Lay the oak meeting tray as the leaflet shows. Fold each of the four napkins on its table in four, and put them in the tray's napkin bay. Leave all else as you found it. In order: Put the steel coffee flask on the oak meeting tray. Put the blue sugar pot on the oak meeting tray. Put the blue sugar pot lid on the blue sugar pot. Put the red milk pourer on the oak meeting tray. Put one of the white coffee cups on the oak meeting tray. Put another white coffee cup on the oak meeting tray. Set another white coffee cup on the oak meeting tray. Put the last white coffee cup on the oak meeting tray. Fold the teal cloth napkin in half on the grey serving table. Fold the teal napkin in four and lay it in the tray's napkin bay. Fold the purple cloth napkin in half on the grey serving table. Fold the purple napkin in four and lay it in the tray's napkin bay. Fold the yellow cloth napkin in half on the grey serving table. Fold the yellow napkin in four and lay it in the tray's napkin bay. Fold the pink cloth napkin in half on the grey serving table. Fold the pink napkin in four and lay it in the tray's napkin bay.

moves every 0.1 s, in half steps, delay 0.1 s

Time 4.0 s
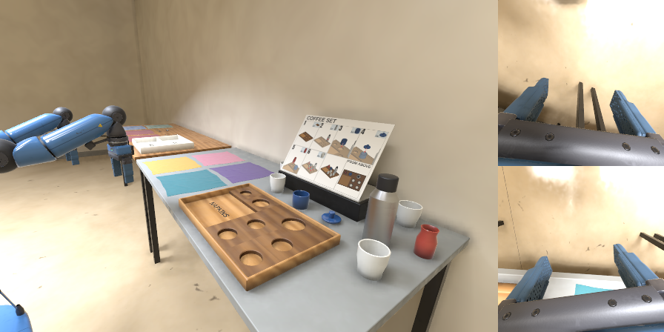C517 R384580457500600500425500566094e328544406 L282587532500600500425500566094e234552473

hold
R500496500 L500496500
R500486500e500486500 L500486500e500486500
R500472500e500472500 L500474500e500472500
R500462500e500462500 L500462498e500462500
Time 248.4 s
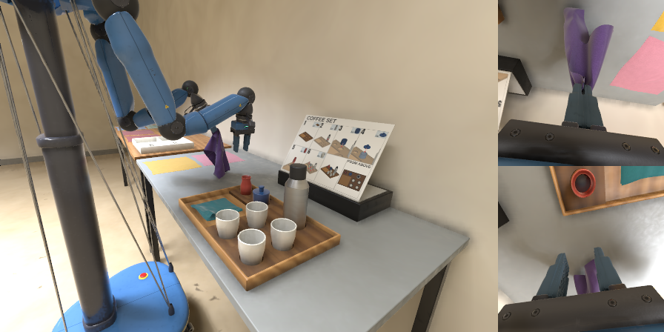C517 R494561501491599514416500445040e438527449 L459548547542587527446500584002e363533523

L462548473498500502500
L462548475498500502500
L462548475498500502500
L462546475498500502500
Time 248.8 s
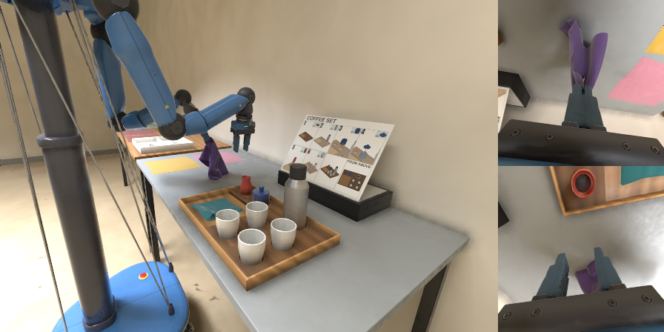C517 R494561501491599514416500445040e438527449 L450558541541588526446500584002e351533522

L462546475
L460548476498500502500
L460548476497500503500
L462548475
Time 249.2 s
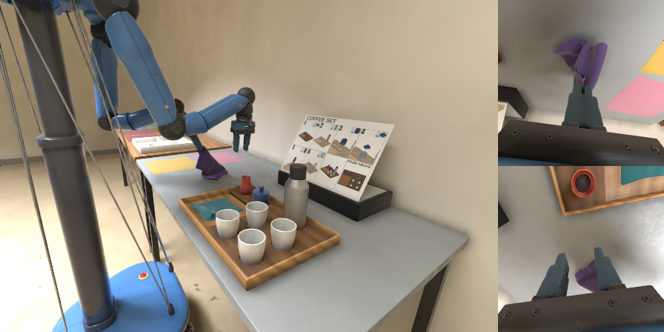C517 R494561501491599514416500445040e438527449 L442569536539589525446500584002e340532522

L464546475498500502500
L462546475
L462548475498500502500
L462548475
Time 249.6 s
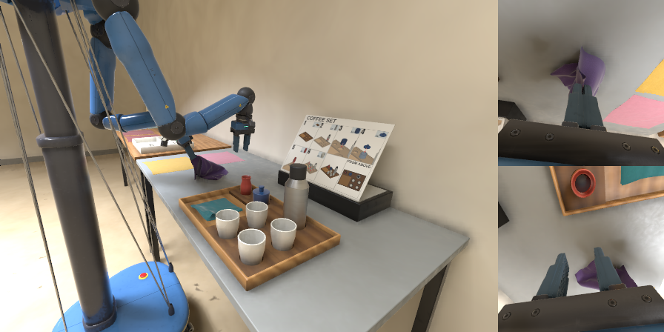C517 R494561501491599514416500445040e438527449 L432581530538590524446500584002e330530524

L462546475498502502500
L462544477497502503500
L467540478497500505500
L469536480497500505500
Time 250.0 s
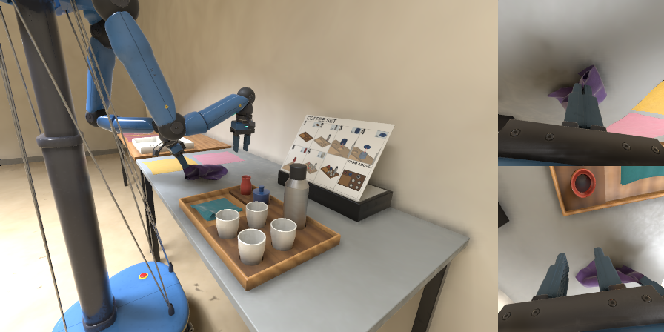C517 R494561501491599514416500445040e438527449 L424591525536591522447500585002e325528528

L474532483495500505500
L474532483495500507500
L474530483495500507500
L477526487495500505500
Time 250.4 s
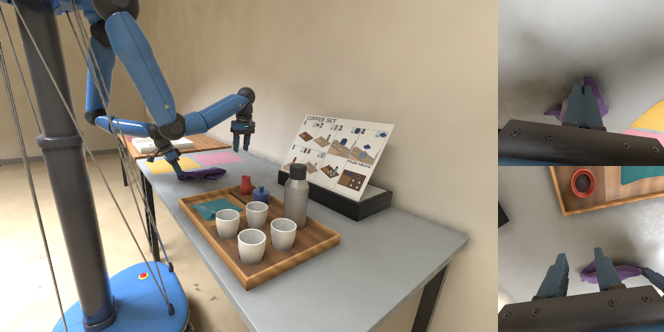C517 R494561501491599514416500445040e438527449 L418599521532593520446500584002e324528530

L483520489497500505500
L491510494
hold
hold
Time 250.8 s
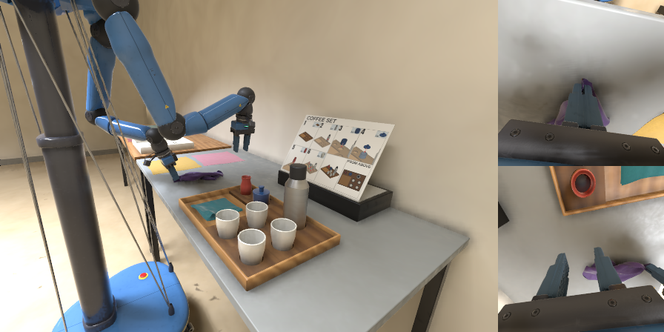C517 R494561501491599514416500445040e438527449 L415602519529594518446500584002e324528531

hold
hold
R493500508500502500500
R487502517498502500500
R480504529496504499500
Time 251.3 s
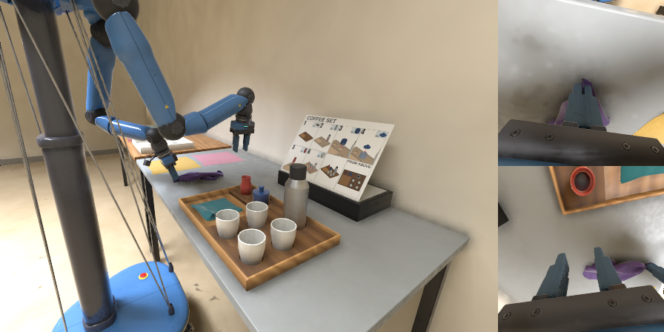C517 R494561503491599514416500446040e437527449 L415602519529594518446500584002e324528531

R472504541495504497500
R462504553495506497500
R454506563495508497500
R450508570493508495500
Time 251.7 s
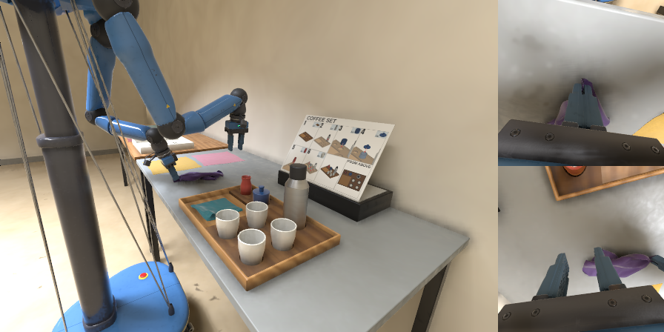C517 R485562514494599510413500450040e435527454 L415602519529594518446500584002e324528531

R448508573493508495500
R446506573493508497500
R448508573493508497500
R450508570495508497500
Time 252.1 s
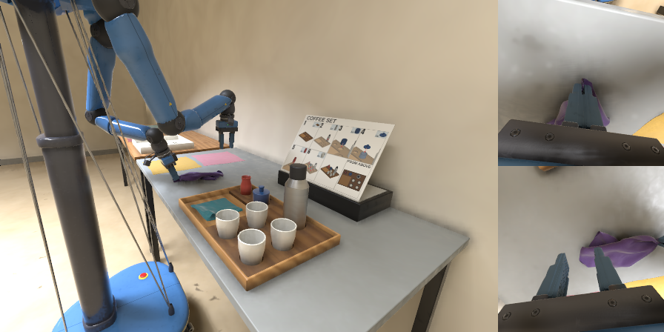C517 R474564531497600504410499456040e433525463 L415602519529594518446500584002e324528531

R453506565495506497500
R459504556495506497500
R469504546495506497500
R478502531
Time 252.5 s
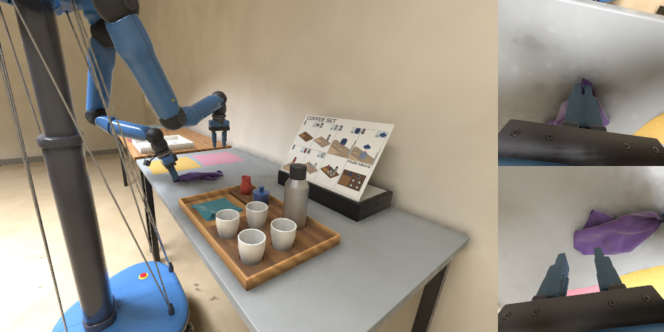C517 R465565542500600501408500460040e431522470 L415602519529594518446500584002e324528531

R484502520500502500500 L500500498
R492500510
R498500502500500500500
hold
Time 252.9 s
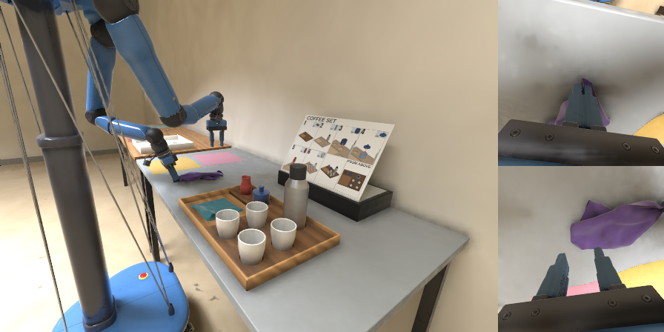C517 R462566546500600500408500461040e431520474 L415602519529594518446500584002e324528531

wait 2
R500504500 L500498500
R500514500e500514500 Le496514501
R500524498e500528500 Le494524501
R500528498e500534500 Le492530502
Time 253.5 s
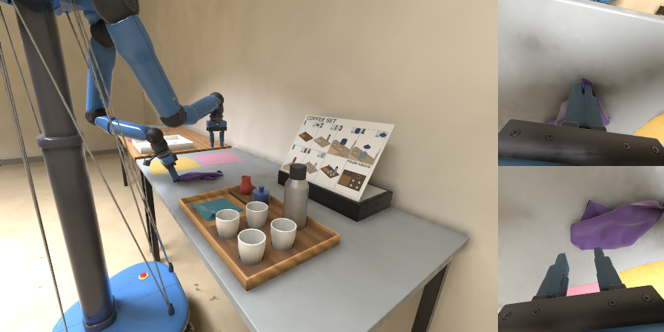C517 R463567546500600500408500461040e431521474 L415602519529594518446500584002e323529531

R500530500e500532500 Le494530501
R500528500e500530500 L500500500e496528501
R500522500e500522500 Le496522501
R500512500e500514500
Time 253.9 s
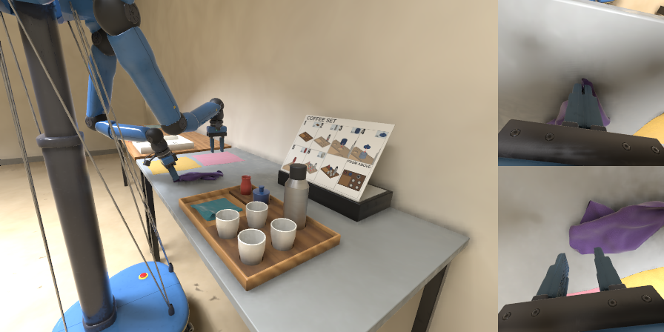C517 R462574546500600500408500461040e431528474 L415602519529594518447500584002e322535531

R500504500 L500500500
hold
hold
hold
R498504502500496500500
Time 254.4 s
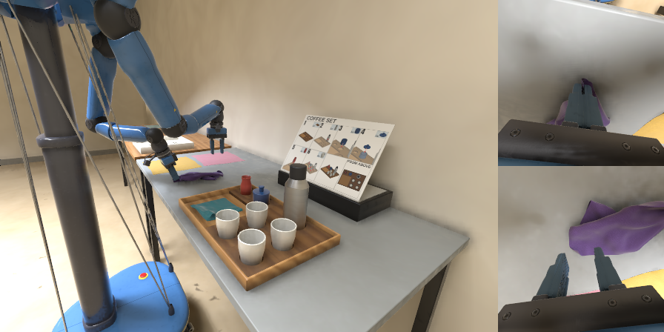C517 R463576546500600500408500461040e431530474 L415602519529594518446500584002e322537531

R499510504500492500500
R499514506500486500500
R500518508500480500500
R499524513500476500500
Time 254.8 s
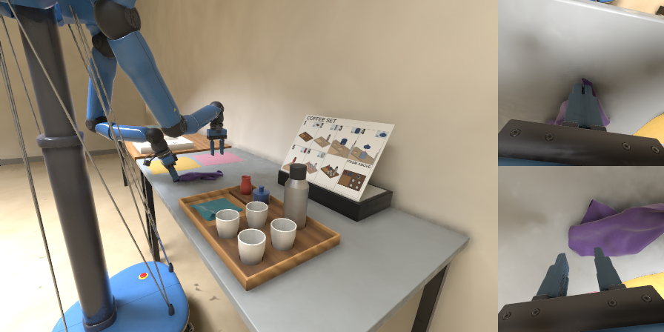C517 R462578547500600500411500454040e431529475 L415602519529594518446500584002e322537531

R499528515500472500500
R499530515500468500500
R499532515500468500500
R499532515502468500500
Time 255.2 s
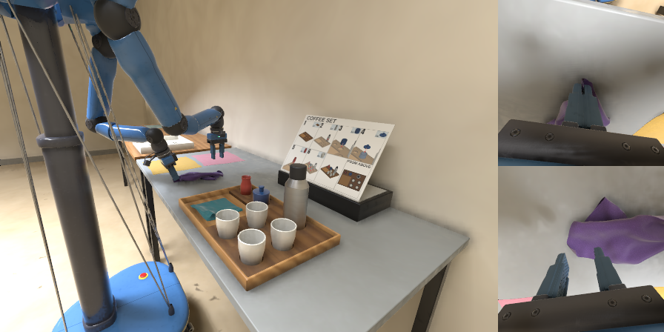C517 R462584550500600499422500438040e431528477 L415602519529594518446500584002e322537531

R499530515502468500500
R499530515500468500500
R499532515500468500500
R499530515500472500500
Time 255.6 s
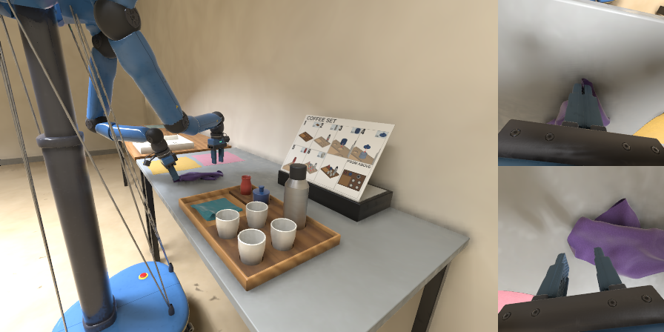C517 R462591553500600499440500420040e432526480 L415602519529594518446500584002e322537531

R499526513500476500500
R500524508500484500500
R501524504500490500500
R500524500
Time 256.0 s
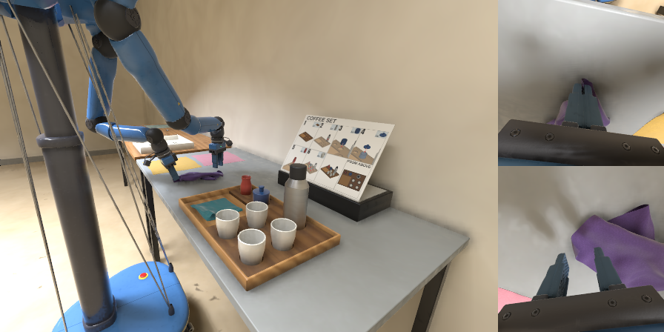C517 R462597556500600499455499411040e433523484 L415602519529594518446500584002e322537531

R500524500502498500500
R500524500
R500524500
R500522500
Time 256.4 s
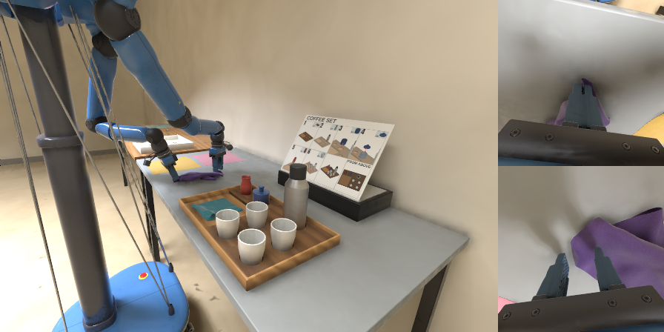C517 R462604556500600500458500409040e433521486 L415602519529594518446500584002e322537531

R500518500
R500510500
hold
hold
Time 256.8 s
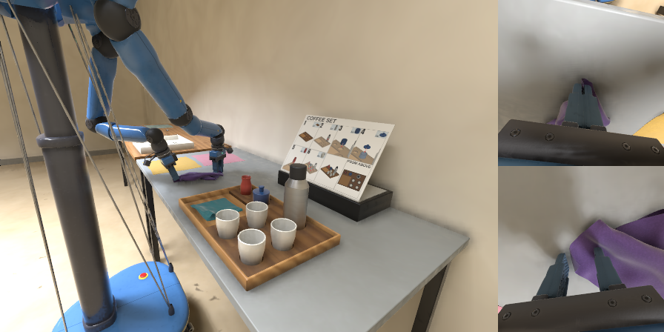C517 R462607556500600500458500409040e434520487 L415602519529594518446500584002e322537531

hold
R500502500500500500482
hold
hold
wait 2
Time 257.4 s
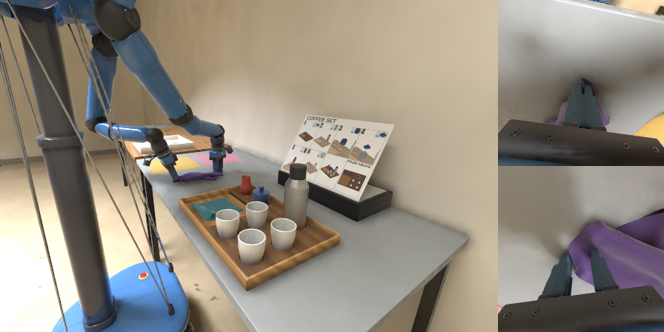C517 R462607556500600500458500409023e434520487 L415602519529594518446500584002e322537531

hold
R500502500500500500490
R500502500500500500490
R500502500500500500494
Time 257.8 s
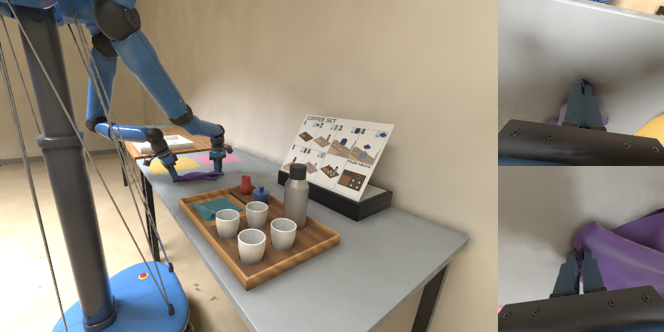C517 R462607556500600500458500409012e434520487 L415602519529594518446500584002e322537531

R500502500500500500494
R500502500500500500494
hold
hold
R500502498500500500495
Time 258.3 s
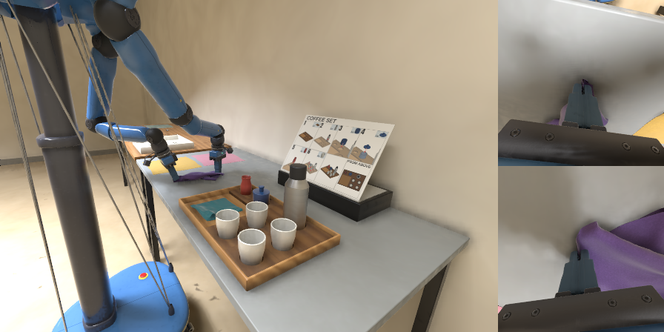C517 R462607556500600500458500409003e434520487 L415602519529594518446500584002e322537531

hold
hold
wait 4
R500498500 L500496500
R500486500e500484500 L500484500e500484500
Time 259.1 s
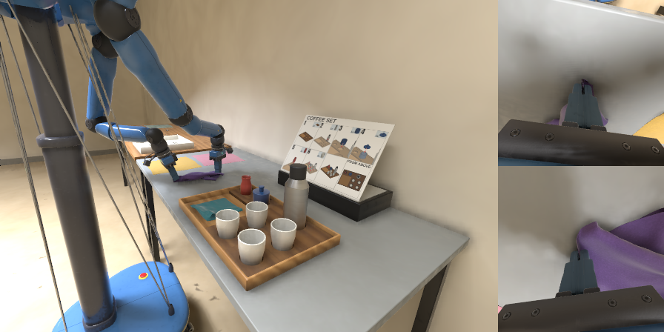C517 R462607556500600500458500409002e434520487 L415602519529594518446500584002e322537531

R500468500e500466500 L500468500e500466500
R500454500e498460498 L500454500e500458500
R500450498e497464495 L500450500e498458500
R500454498e497464497 L500454498e498460500
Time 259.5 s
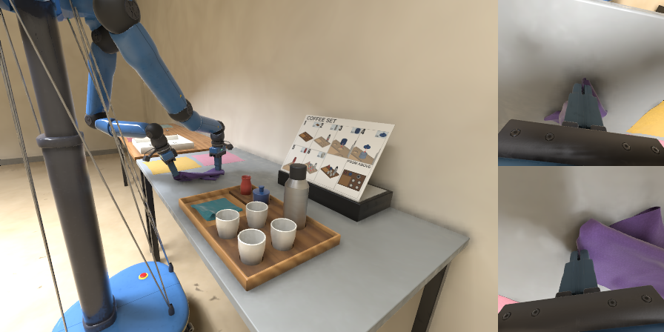C517 R462599556500600500458500409002e434513486 L415594519529594518446500584002e322529531

R500460500e500460500 L500460498e500460500
R500460500e500460500 L500462500e500460500
R500462502e500458500 L500462502e500460500
R500472500e501456506 L500472500e500460500
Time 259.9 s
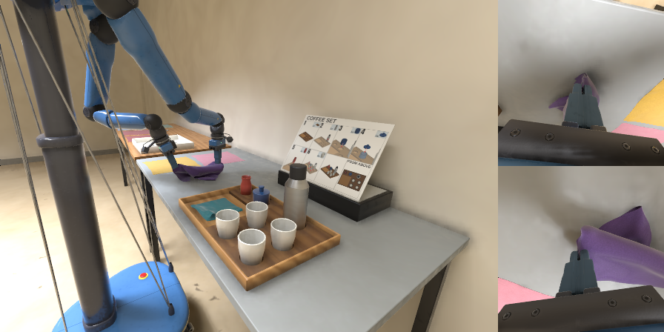C517 R462591556500600500458500409002e434506486 L415586519529594518446500584002e322522531

Re501470506 L500488500e500476500
hold
hold
hold
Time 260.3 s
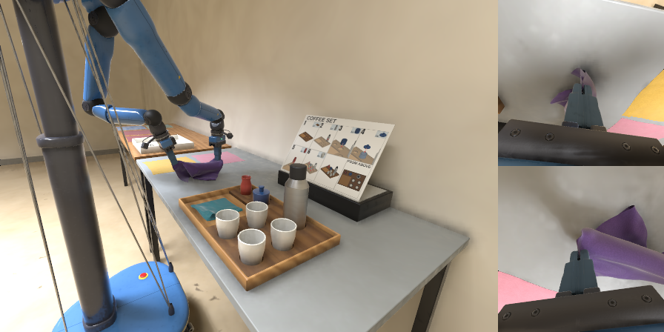C517 R462587556500600500458500409002e434500487 L415583519529594518446500584002e322517531

hold
R502488498502502500500 L498492500500504500500
R505476493503506497500 L498484500502508500500
R507462484505510497500 L498476502502512500500
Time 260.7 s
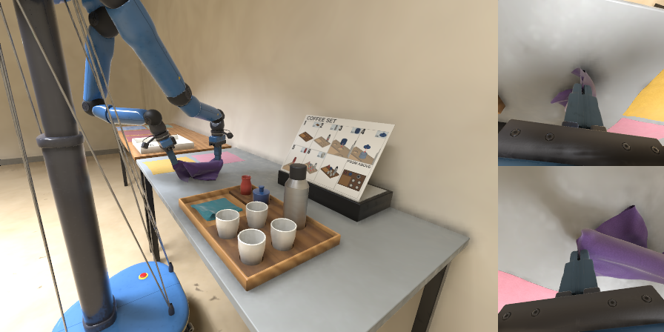C517 R462586556500600500457500410002e434501486 L415582519529594518448500585002e322517531

R508450480505512497500 L498466502502516500500
R510444479505514497500 L499456504504522499500
R512442479507516496500 L499450504506526499500
R513440477507516496500 L497446507506528501500
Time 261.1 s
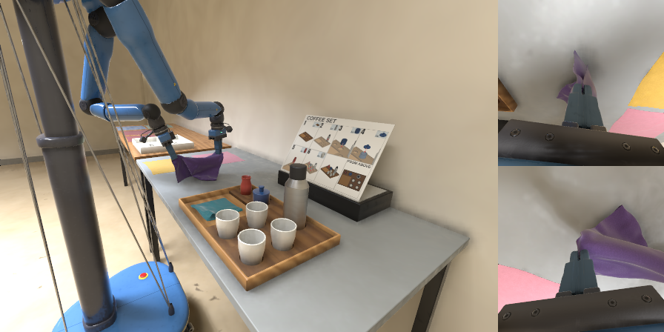C517 R464576552503600504449505414002e431508477 L415575520532593516459499591002e319516531

R513440477507516496500 L497444507506530501500
R515444472509516496500 L499448504506530499500
R513448466510518498500 L500452502503530497500
R514452458510520498500 L502454498503530497500
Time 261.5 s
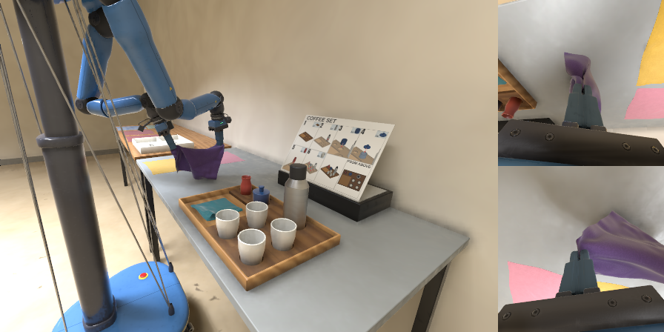C517 R467563547507599511439513421002e429513468 L414563521536593512480495598002e315514529

R515456454510522498500 L503458495506530499500
R516462452512522497500 L503464493505530497500
R516466450512522497500 L504466491503530497500
R515468448512522499500 L504466491503530497500
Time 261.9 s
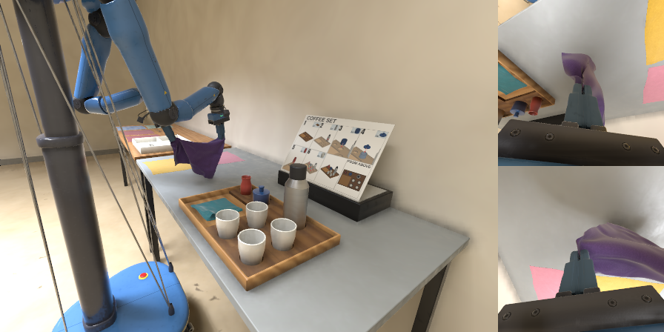C517 R470553537511598518428520434002e427517459 L415553520540592507503491600002e314514527

R515468448512522499500 L504466491503530497500
R515470446510522500500 L504468489503530497500
R515472444510522500500 L507470486503530495500
R512476442512520499500 L509474486503530495500
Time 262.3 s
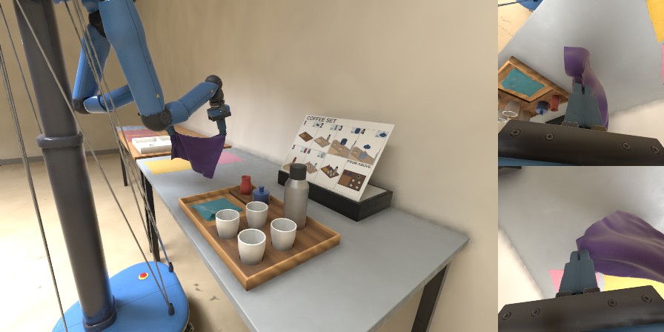C517 R474545524515596525417526451002e423521447 L416545518543590498529488595002e314514525

R510480441512520499500 L511478483505530495500
R510482441511522502500 L512480481503530495500
R510484441511522502500 L512484481503528495500
R508486443511518502500 L511486485503522495500
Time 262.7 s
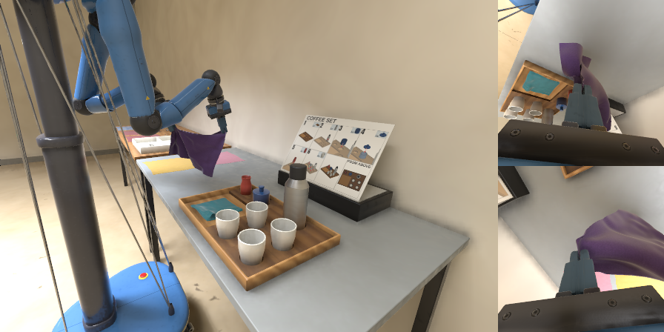C517 R476541510519593531410530467002e417523437 L418541514545589491549484586002e317516524

R507486447511516502500 L508488488502518498500
R505488458506514501500 L504490491502514498500
R504492472504510501500 L503494493502510498500
R501496487 L502496498
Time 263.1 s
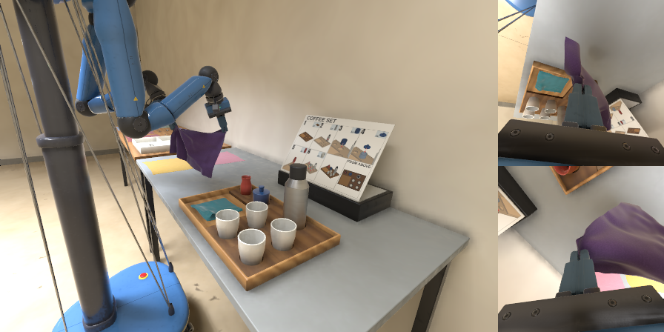C517 R477538500522591535407530480002e412523432 L420538511545588486560481578002e319516524

R499498496500502500500
R500500500
hold
hold
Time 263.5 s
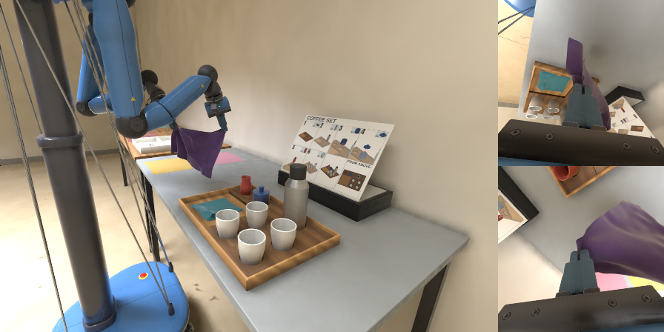C517 R478538499523591535407530481002e412523431 L420538511545588486560481577002e319517524

hold
hold
L500500500
hold
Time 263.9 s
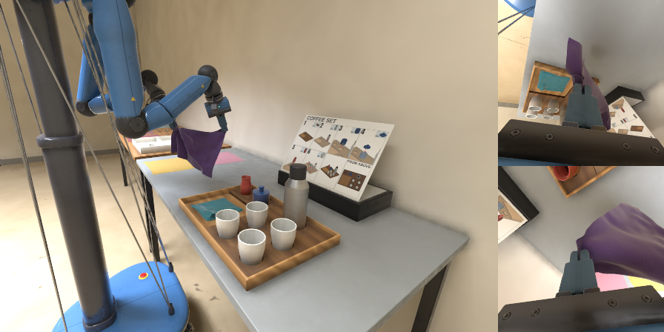C517 R478538499523591535407530481002e412523432 L420538511545588486560481578002e319517524

hold
hold
hold
hold
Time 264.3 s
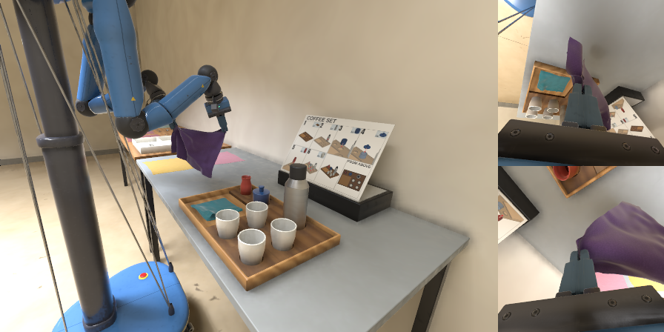C517 R478538499523591535407530481002e412523432 L420538511545588486560481578002e319517524

hold
hold
R501510506 L501508506500500502500
R503520514 L503520514
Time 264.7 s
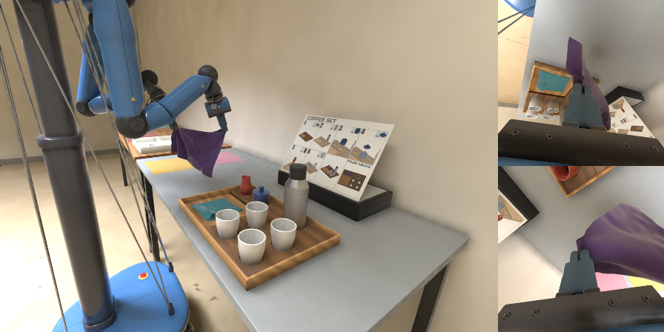C517 R478538499523591535407530481002e412523432 L420538511545588486560481578002e320517523

R504528520 L504528520501500504500
R505532525 L505534525501500506500
R507534531502500500500 L509534531501500506500
R510534535503500497500 L510534535502500508500
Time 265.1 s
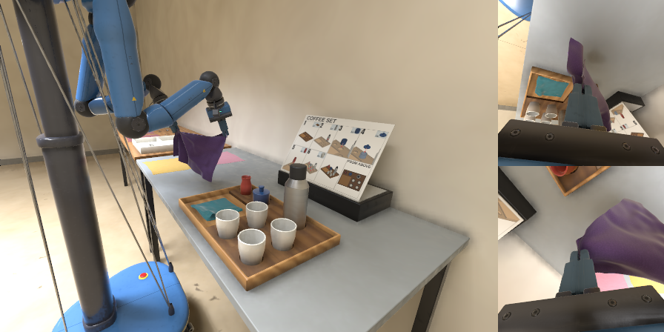C517 R479545504522591535407530481002e413523432 L421545516542590487561483577002e321517519

R510534537503502497500 L510534539504500509500
R509534541504500499500 L511534541504500509500
R511534543503500497500 L509534541504500509500
R511534541503500497500 L509534543504500509500
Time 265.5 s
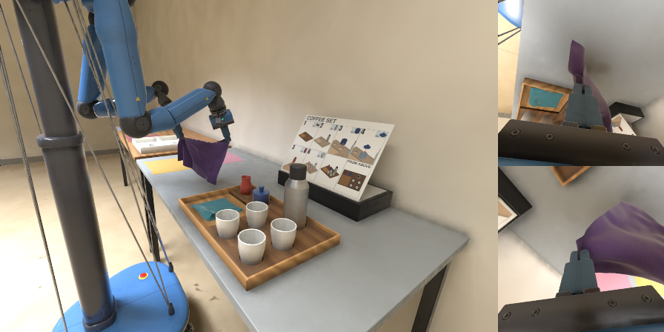C517 R481552511524590537407532482002e415523434 L423552524537592488562485577002e326519517

R509534541503500497500 L509536541502500510500
R508536539505500497500 L510538539502500510500
R508538537 L510538539504500509500
R508538537504500499500 L508538537504500509500
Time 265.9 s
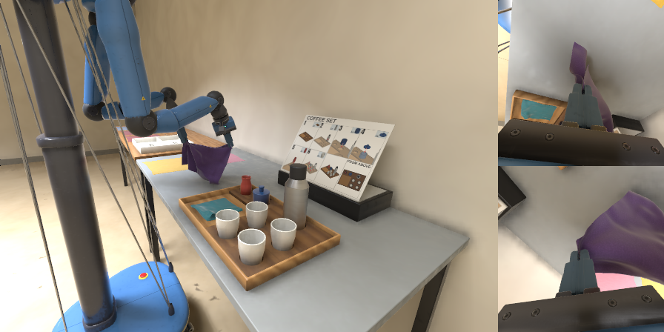C517 R483560521525588539408534483002e417523438 L426560533530595490563488577002e333521515

R508540535503500497500 L508540535504500507500
R508540535503500497500 L508542535504500507500
R507540533503500497500 L508542535504500509500
R508540535505500497500 L508540535504500509500
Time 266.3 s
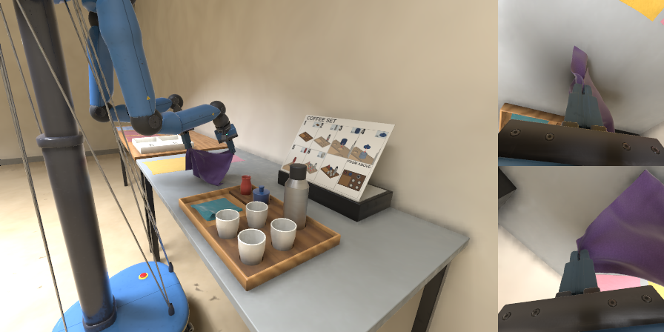C517 R485569529527587541408536484002e420522442 L427569541524597492564491576002e340522516

R508542535 L508542535504500507500
R507542533504500499500 L508542535504500507500
R507540533503502497500 L508540535502500510500
R507540533503502497500 L508540535502500510500
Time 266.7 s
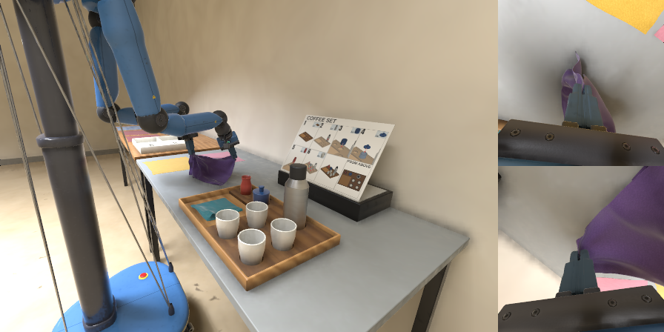C517 R487580537528585544409538485002e424521448 L429580550516599495565494576002e349523519

R508542535503500497500 L508540535504500507500
R508540535503500497500 L507540533504500507500
R507536531504500499500 L507538531504500507500
R506534527504500499500 L508534529504500507500
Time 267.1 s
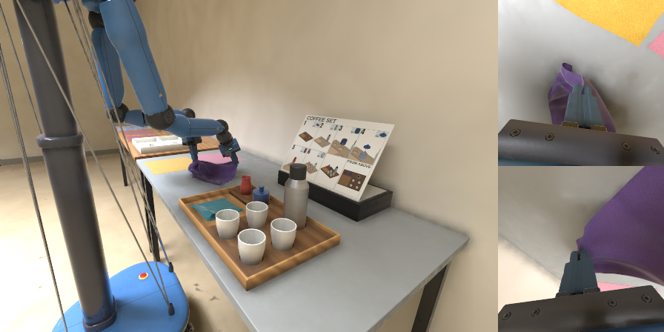C517 R488589545530584546409540486002e428518455 L431589557510599496565496576002e356523523

R505532525503500497500 L507530525504500507500
R505528525 L505530525501500506500
R507528523504500499500 L505528525501500506500
R507528523 L507528523503500505500
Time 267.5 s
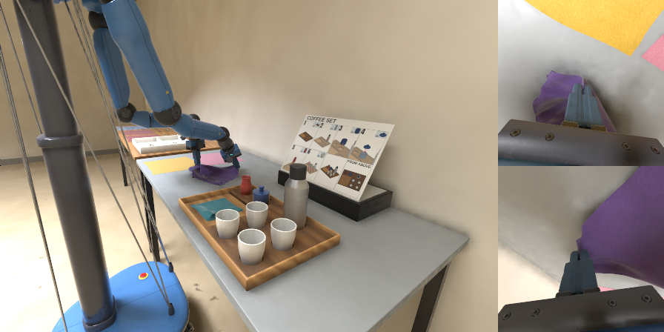C517 R490596551531582548410541487002e432515463 L433596563505600498565499576002e362522527

R507526521502500498500 L506524519503500505500
R504518518 L504518518503500505500
R500510508 L502510510
hold
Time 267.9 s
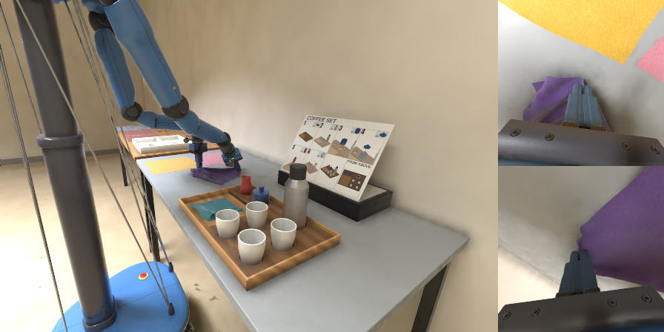C517 R491601556532581549410543487002e436511470 L434601568500600500565500576002e367522529

hold
hold
hold
hold
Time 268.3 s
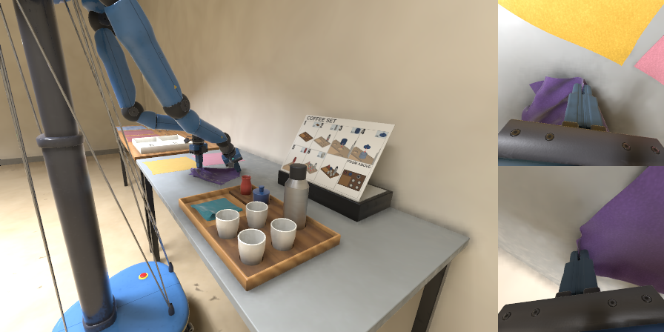C517 R491601555532581549410543487002e436511469 L434601568500600500565500576002e367522529

R502500500500500500528
hold
hold
hold
